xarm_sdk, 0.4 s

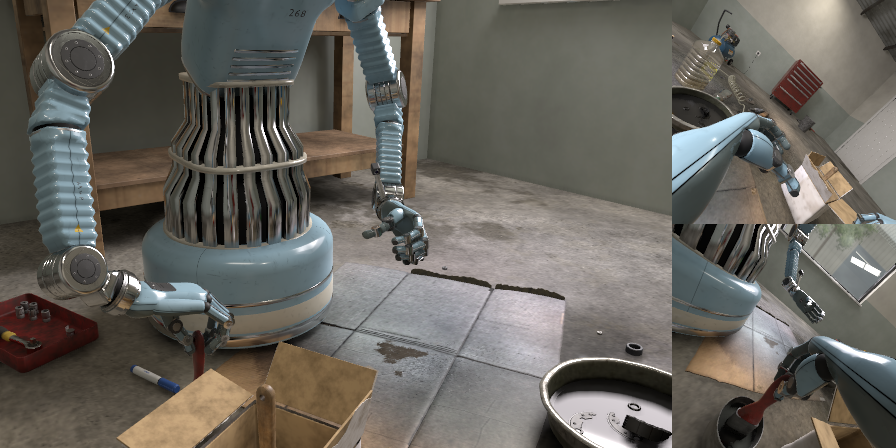R 430 -301 207, 0 7 -100, -1 100 7, 9, tips 16 77 126, 25 102 127, 7 104 128, -11 98 122, -28 101 106. L 441 88 313, 10 -98 -17, -100 -10 0, 60, tips 16 -51 128, 25 -127 127, 6 -127 127, -11 -128 122, -28 -131 106. Camera 1212 -610 682, -76 57 -31, 60 80 1
right.set_servo_cartesian([430.0, -301.3, 207.1, 176.2, 0.0, -179.7])
right.set_gripper_position(70)
right.move_thumb(16.0, 77.5, 125.9)
right.move_index(24.8, 102.2, 127.4)
right.move_middle(6.5, 103.6, 127.6)
right.move_ring(-11.2, 97.6, 122.5)
right.move_little(-27.8, 100.8, 106.3)
left.set_servo_cartesian([441.5, 87.6, 312.7, 179.2, -80.3, -83.5])
left.set_gripper_position(469)
left.move_thumb(16.4, -51.0, 127.8)
left.move_index(24.8, -126.7, 127.3)
left.move_middle(6.4, -127.4, 127.2)
left.move_ring(-11.3, -128.3, 122.4)
left.move_little(-27.7, -130.8, 106.2)

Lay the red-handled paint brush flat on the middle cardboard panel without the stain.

right.set_servo_cartesian([430.0, -301.4, 233.7, 176.2, 0.0, -179.7])
right.set_gripper_position(0)
right.move_thumb(18.1, 91.9, 121.1)
right.move_index(24.0, 92.9, 125.2)
right.move_middle(6.5, 97.2, 125.6)
right.move_ring(-11.2, 97.4, 122.6)
right.move_little(-27.7, 100.5, 106.3)
left.set_servo_cartesian([441.4, 87.8, 312.7, 179.2, -80.3, -83.5])
left.move_thumb(16.3, -51.7, 127.8)
left.move_index(24.8, -126.1, 127.3)
left.move_middle(6.4, -127.6, 127.2)
left.move_ring(-11.3, -128.1, 122.4)
left.move_little(-27.6, -131.5, 106.4)
